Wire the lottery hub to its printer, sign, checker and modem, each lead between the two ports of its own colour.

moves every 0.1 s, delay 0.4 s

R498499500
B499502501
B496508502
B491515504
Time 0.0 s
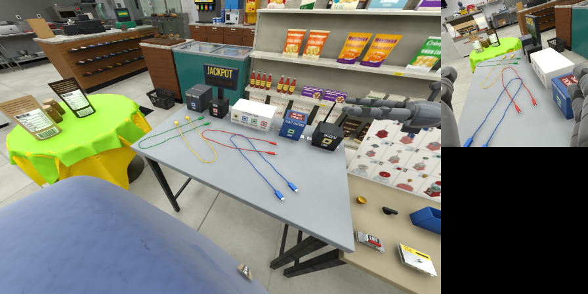C545 R601559355418517555558531575152t500408677i515590678m485590678e672505199 E548545

B487522507
B483530509
B478537510
B475542512
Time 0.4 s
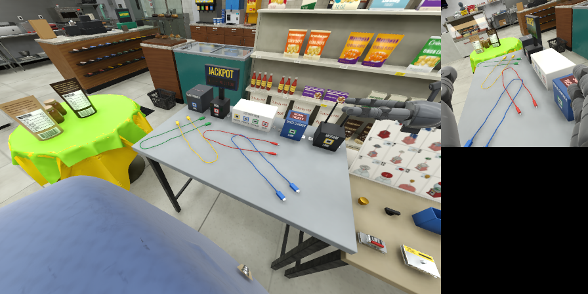C545 R601560355418517555558532575152t500408677i515590678m485590678e671505199 E548545

B472547515
B469552516
B467556516
B466559517
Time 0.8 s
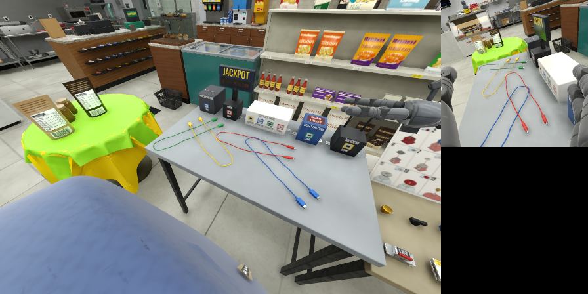C545 R601559355418517555558532575152t500408677i515590678m485590678e671504199 E548545

B465560518
B464560518
B464561518
B465560518
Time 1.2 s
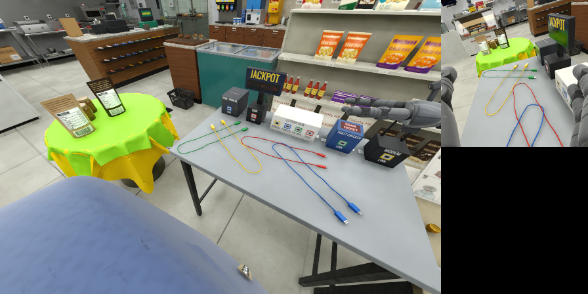C545 R601559355418517555558532575152t500408677i515590678m485590678e671505199 E548545

B466557517
B468553516
B471549515
B474545513
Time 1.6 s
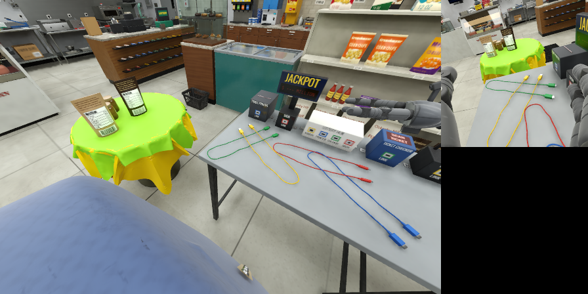C545 R601559355418517555558532575152t500408677i515590678m485590678e675505196 E548545

B477539511
B481532510
B485525508
B490518505
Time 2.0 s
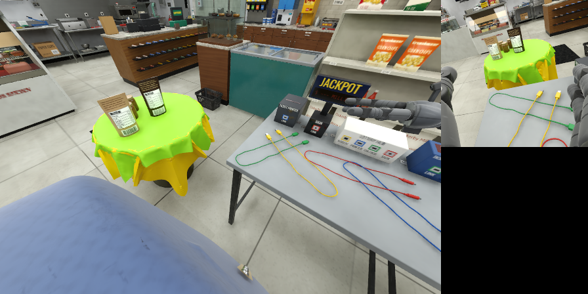C545 R602559354418517555558532575152t500408677i515590678m485590678e672505198 E548545

B494511503
hold
hold
hold
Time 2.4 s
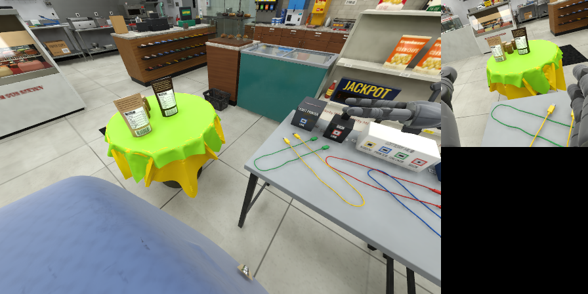C545 R602559354418517555558532575152t500408677i515590678m485590678e673505198 E548545

hold
hold
R498498500
R499494500e501499499
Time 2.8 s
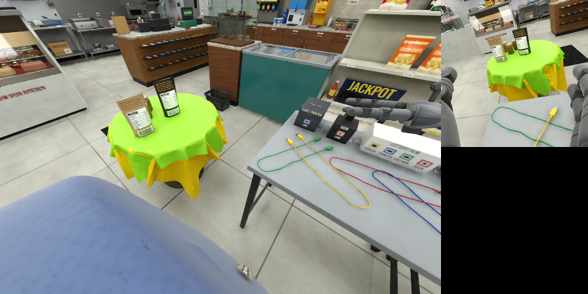C545 R602560354418517555558532575152t500408677i515590678m485590678e672505198 E548545

R499488500e501492500
R498481500e501485500
R498476500e501482499
R498473500e501481498
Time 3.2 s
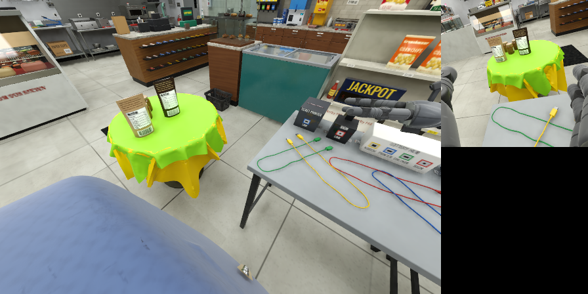C545 R601559354418517555558532575152t500408677i515590678m485590678e672505198 E548545

R498475500e501481499
R499477500e501481500
R499478500e501482500
R498479500e501483500
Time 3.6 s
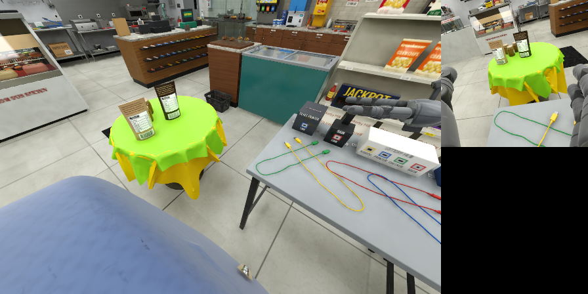C545 R601558355418517555558532575152t500408677i515590678m485590678e672505198 E548545

R498480500e501484500
R498480500e501485500
R498481500e502486500
R498480500e502484500
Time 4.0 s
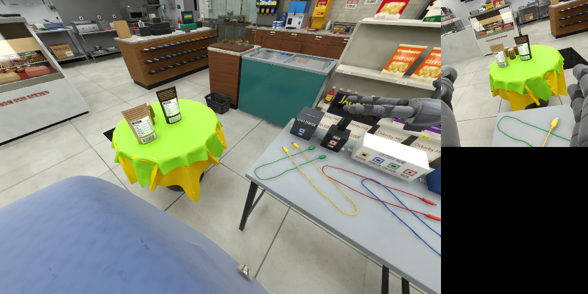C545 R601557354418517555558532575152t500408677i515590678m485590678e671505198 E548545

R498478500e501482500
R498479501e501483500
R498479501e501483500
R498482500e502484501
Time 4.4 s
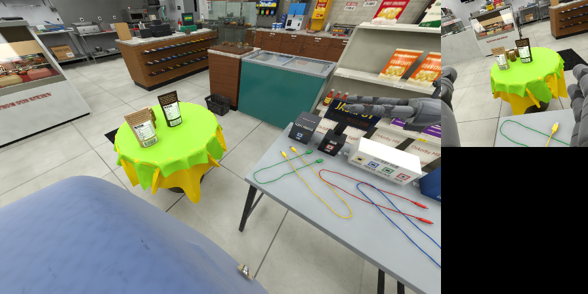C545 R601558354418517555558532575152t500408677i515590678m485590678e672504198 E548545

R498487500e502487501
Re502495501
R499498500
hold
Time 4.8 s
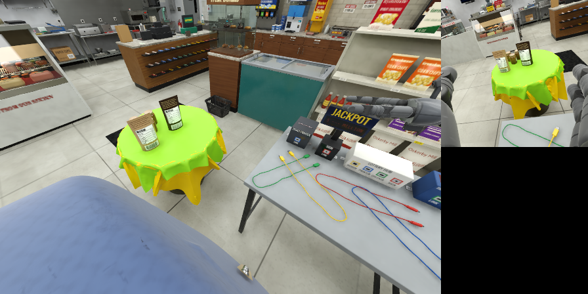C545 R601558355418517555558532575152t500408677i515590678m485590678e671505198 E548545

hold
hold
E499500
E486497
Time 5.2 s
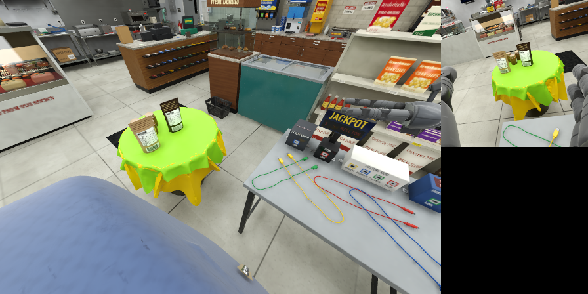C545 R601560355418517555558532575152t500408677i515590678m485590678e672505199 E548545

E460492
E426486
E394480
E370476
E358473
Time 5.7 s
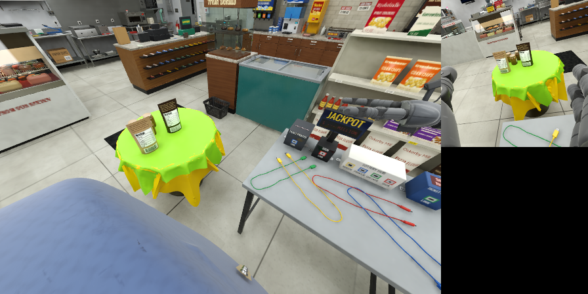C544 R598560357417517553555532577152t500408677i515590678m485590678e673505204 E546545

E359473
E373476
E399481
E434488
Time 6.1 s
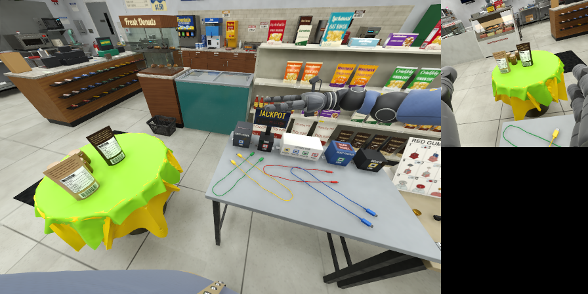C539 R520562389402517504509532594152t500408677i515590678m485590678e662507293 E516539

hold
hold
hold
hold
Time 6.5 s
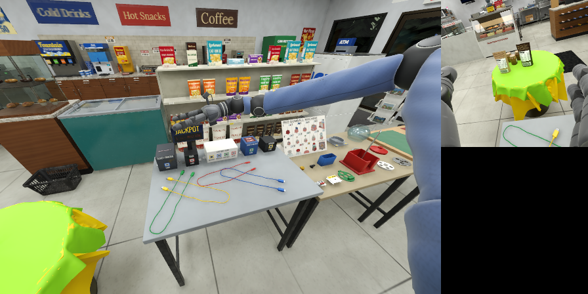C534 R449563382410517461467532589152t500408677i515590678m485590678e619509357 E490534

hold
hold
hold
hold
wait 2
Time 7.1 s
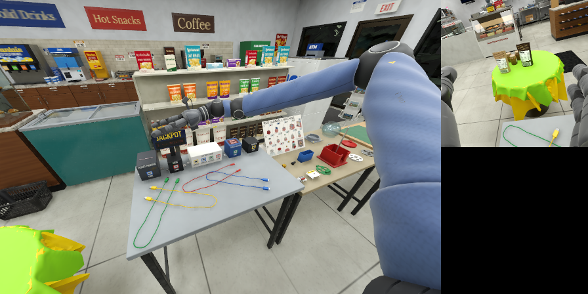C533 R438564377413517454461532586152t500408677i515590678m485590678e608509366 E486533

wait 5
R498500498499501499500t500501500i500499500m500499500
R497502498497501497500t500510500i500490500m500490500
R496505499494502494500t500512500i500488500m500488500
R494509499491503491500t500511499i500489499m500489499
R493512499487504489500t500508499i500490499m500490499
R492514499485506486500t500507500i500489500m500489500e497508504
R492515500484507485500t500506500i500488500m500488500e499512505
R492517500483507484500t500506500i500488500m500488500e497510505
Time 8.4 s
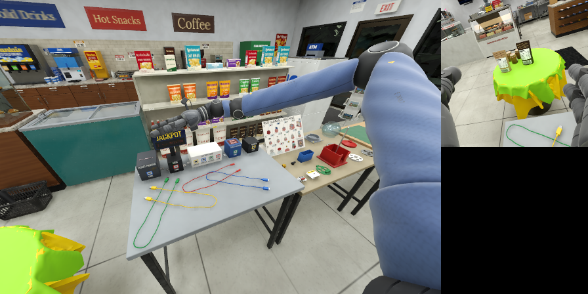C533 R437565377413519455464538585142t500417677i515581679m485581679e608509366 E486533

R492517500483508484500t500507500i500488500m500488500e494504504
R492517500482509483500t500508500i500488500m500488500e492501504
R492516499483509484500t500508500i500488500m500488500e491500504
R493517499484509484500t500509500i500488499m500488499e491500504
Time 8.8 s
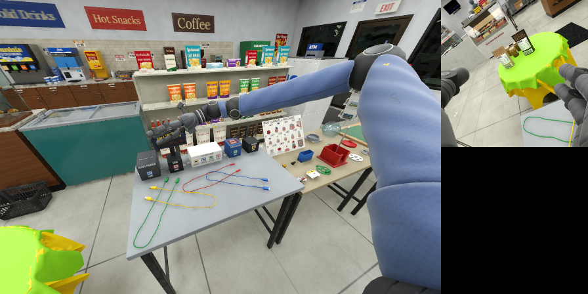C533 R434572378414526457480561576119t500426677i515568678m485568678e606511368 E486533

R494518500483510484500t500509500i500488493m500488493e491501504
R494517501483511484500t500510500i500488488m500488488
R494517501484512484500t500510500i500487484m500487484
R494516500485512485500t500510498i500489488m500489488
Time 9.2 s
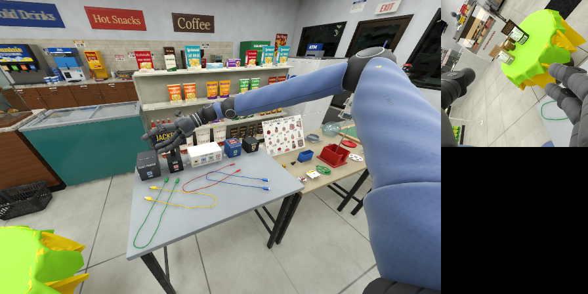C533 R431580378416535459505581558096t500435677i515554678m485554678e602512369 E486533

R495516500485512485500t500511491i500490494m500490494
R495516501484512485500t500512486i500491498m500491498
R495516502485513485500t500512484i500494499m500494499e488500504
R495516502485514485500t500511490i500495500m500495500e487497503
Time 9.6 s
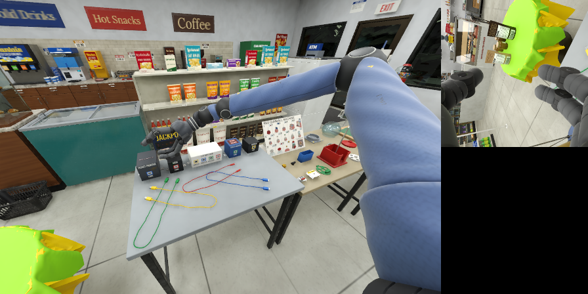C533 R429588379419544462533589532068t500446677i515537667m485537667e598512371 E486533

R496515502485514485500t500509495
R496515502486514486500t500507499
R496516502486515486500t500505500
R497515503486515486500t500505500
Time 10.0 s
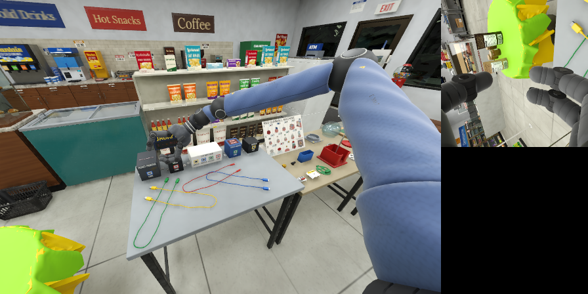C533 R427597381423554465558581499039t500464661i515526660m485526660e592512373 E486533

R497515504486516486500
R497514504487517486500
R497514503488517486500
R497513504488517486500e484500504
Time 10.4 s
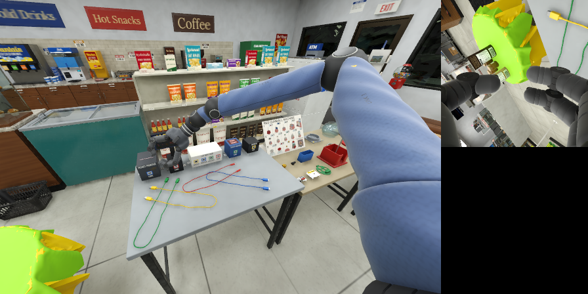C533 R426604382428561468569567472029t500472659i515524660m485524660e588512374 E486533

R497513505488517487500e483501504
R498514505488518487500e484502504
R499514505489518487500
R498512505489519487500
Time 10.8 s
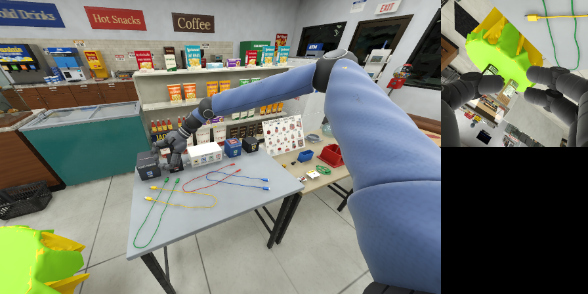C533 R425611384434569471570543442026t500475659i515523660m485523660e583513376 E486533

R498512506490520487500
R499512506491520487500
R498511506491520488500
R498510506491520488500e482502503
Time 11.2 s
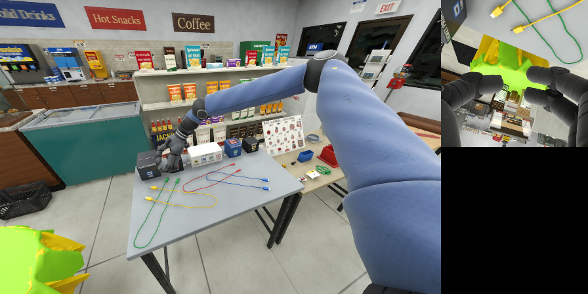C533 R425617387441576475557518420026t500475659i515523660m485523660e577514377 E486533

R500510506492521489500e485502502
R501509505494522490500e488503502
R502507504495523491500e492504502
R503506503496523492500e493504502
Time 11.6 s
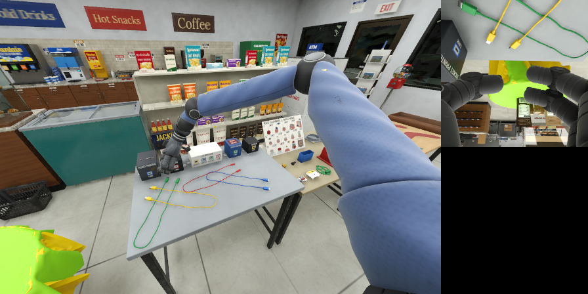C533 R424624391449584479528493404026t500475659i515523660m485523660e568515379 E486533

R503506503496524492500e493504502
R502505503497524492500e491501501
R502506502497523492500e488501501
R502506502497523493500e487501501
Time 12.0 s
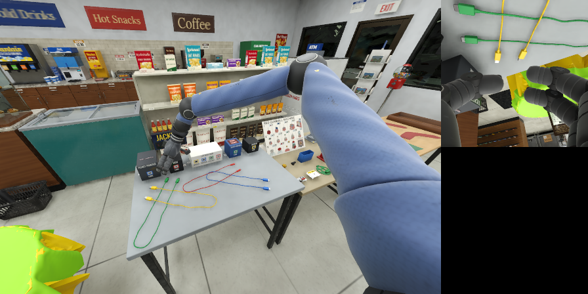C533 R425628393455588485497482402026t500475659i515523660m485523660e565516380 E486533

R502506503496524493500
R502506503496524492500
R502506503497524492500
R501506503497524492500
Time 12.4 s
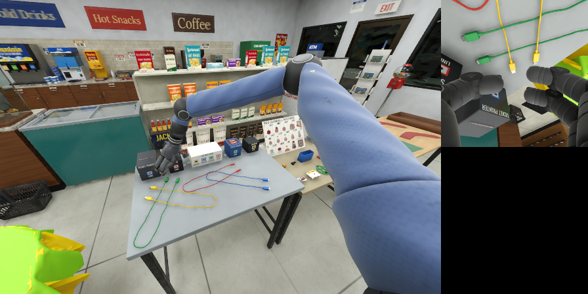C533 R427631396463593496457479412026t500475658i515523660m485523660e561516380 E486533

R501507503496523492500e477503501
R501507503496523492500e474502500
R501507503497524492500
R502507502497524492500
